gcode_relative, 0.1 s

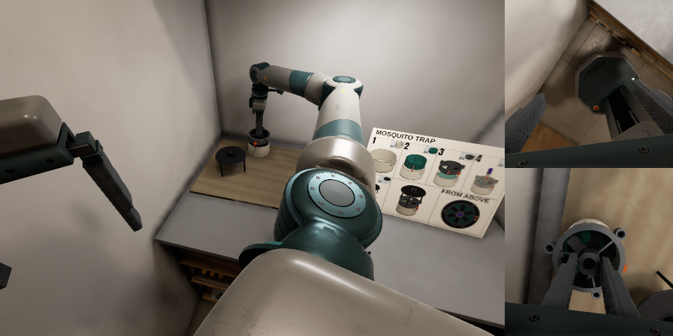R 414 -813 130, 0 0 -100, -30 95 0, 33. L 339 -83 391, 0 0 -100, -55 -84 0, 128. Base. Head -64 42. Camera 90 -79 619, 33 -67 -67, -90 -44 0

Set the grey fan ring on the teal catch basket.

T1 G91 G1 X-0.1 Y-0.7 Z-2.8 A0.0 B0.0 C-0.6 S0.0
